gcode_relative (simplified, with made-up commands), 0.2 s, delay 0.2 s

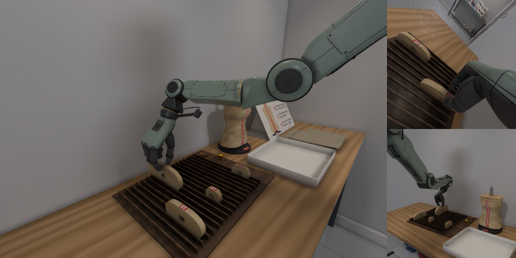R 712 163 100, 7 -15 -99, 11 98 -14, 11, tips 19 35 149, 21 77 150, 8 52 89, -13 49 80. Camera 285 552 416, 57 -76 -31, -81 -59 -2

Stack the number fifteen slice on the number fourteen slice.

G91 G1 X0.1 Y0.1 Z-2.8 A0.0 B0.0 C0.0 S11.7
